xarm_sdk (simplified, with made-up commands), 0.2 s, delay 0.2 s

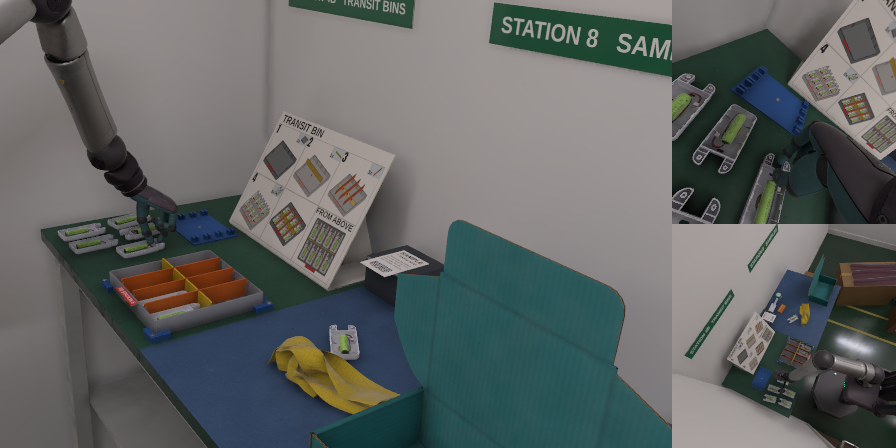R 588 200 25, -7 0 -100, 100 -2 -7, 0, tips 15 36 124, 16 58 125, 7 44 74, -10 40 66, -22 39 59. Base. Camera 36 -1185 651, 56 74 -37, 81 -59 5
arm.set_servo_cartesian([588.3, 199.8, 24.7, -176.0, 0.0, 88.9])
arm.set_gripper_position(0)
arm.move_thumb(15.4, 35.7, 124.2)
arm.move_index(16.3, 58.0, 125.0)
arm.move_middle(6.7, 43.6, 74.3)
arm.move_ring(-9.6, 40.1, 66.2)
arm.move_little(-21.5, 39.0, 59.1)
base.move(0.0, 0.0, 0.0)

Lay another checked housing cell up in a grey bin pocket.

arm.set_servo_cartesian([588.4, 199.9, 15.0, -176.0, 0.0, 88.9])
arm.move_thumb(15.4, 35.8, 124.2)
arm.move_middle(6.6, 43.6, 74.4)
arm.move_ring(-9.7, 40.4, 65.6)
arm.move_little(-21.4, 39.0, 59.1)
base.move(0.1, -0.1, 0.0)
